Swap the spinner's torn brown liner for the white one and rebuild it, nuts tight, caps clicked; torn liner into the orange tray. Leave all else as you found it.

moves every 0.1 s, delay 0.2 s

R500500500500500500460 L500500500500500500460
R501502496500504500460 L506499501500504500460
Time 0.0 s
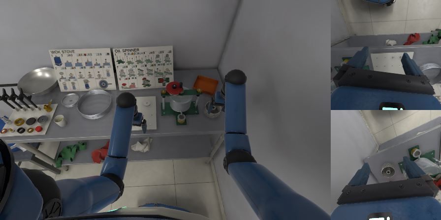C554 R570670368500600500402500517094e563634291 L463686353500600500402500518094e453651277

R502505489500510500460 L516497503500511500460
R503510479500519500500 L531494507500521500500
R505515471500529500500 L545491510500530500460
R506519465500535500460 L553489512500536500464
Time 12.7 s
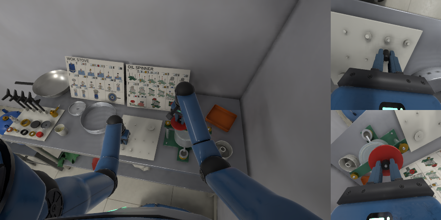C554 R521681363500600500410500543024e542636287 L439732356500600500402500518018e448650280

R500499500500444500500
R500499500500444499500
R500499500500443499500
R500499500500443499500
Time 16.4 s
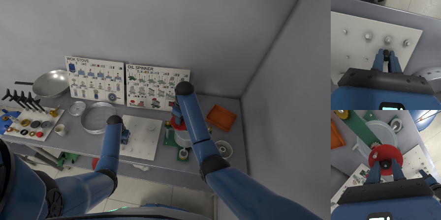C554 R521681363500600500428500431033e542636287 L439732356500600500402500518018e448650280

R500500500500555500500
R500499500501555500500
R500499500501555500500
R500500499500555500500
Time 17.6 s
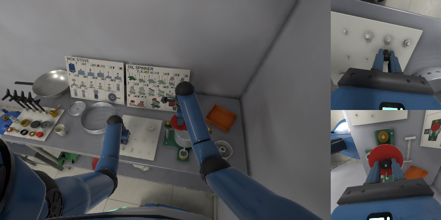C554 R521681363500600500520500598033e542636287 L439732356500600500402500518018e448650280

R500499500500531500500
R500499500500510500500
hold
R500500500500500500500
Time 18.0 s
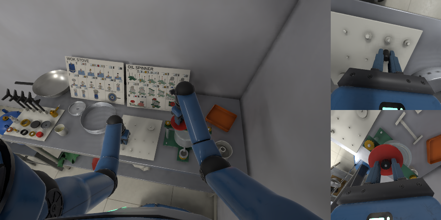C554 R521681363500600500578500563033e542636287 L439732356500600500402500518018e448650280

hold
R500500500500500500467
hold
hold
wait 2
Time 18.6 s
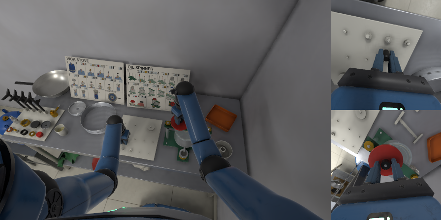C554 R521681363500600500579500562030e542636287 L439732356500600500402500518018e448650280

hold
R500499500500496500500
R500499500500477500500
R500499500500456500500
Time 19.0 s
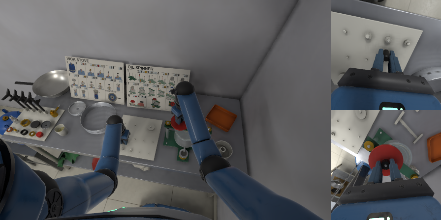C554 R521681363500600500578500562024e542636287 L439732356500600500402500518018e448650280

R500499500500447500500
R500499499500445500500
R500499499500445500500
R500499499500445500500
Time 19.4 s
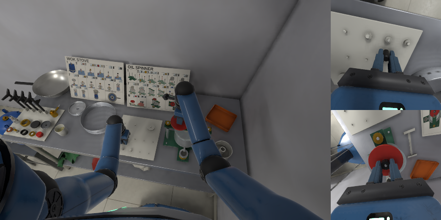C554 R521681363500600500523500597024e542636287 L439732356500600500402500518018e448650280

R500499499500446500500
R500499499500445500500
R500499499500445500500
R500499499500446500500
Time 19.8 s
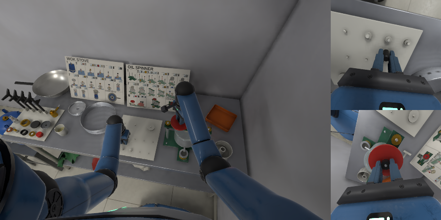C554 R521681363500600500443500582024e542636287 L439732356500600500402500518018e448650280

R500499499500445500500
R500499499500445500500
R500499499500446499500
R500499499500446499500
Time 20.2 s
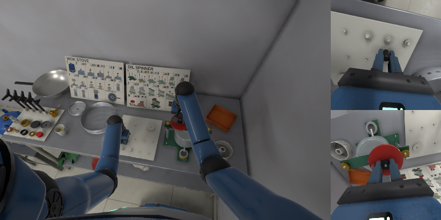C554 R521681363500600500401500511024e542636287 L439732356500600500402500518018e448650280

R500499499500445500500
R500499499500445500500
R501499499500445499500
R501499499500445499500
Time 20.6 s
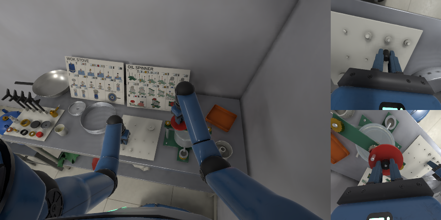C554 R521681363500600500426500433024e542636287 L439732356500600500402500518018e448650280

R501499499500446500500
R501499499500446500500
R500499499500445499500
R500499499500445499500
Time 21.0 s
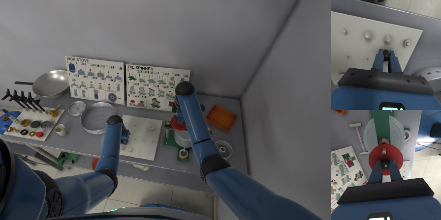C554 R521681363499600500501500400024e543636287 L439732356500600500402500518018e448650280

R501499499500445500500
R501499500500445500500
R501499500500446500500
R500499500501449500500
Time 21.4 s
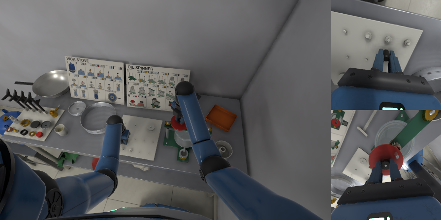C554 R521681362500600500576500435024e542636287 L439732356500600500402500518018e448650280

R500499500500469500500
R500499500500490500500
hold
hold
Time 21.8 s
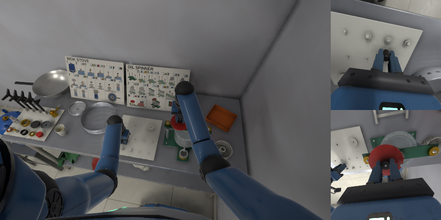C554 R521681363500600500599500488024e542636287 L439732356500600500402500518018e448650280

hold
hold
R500498500
hold
hold
R500498500500500500510
R500498500500500500509
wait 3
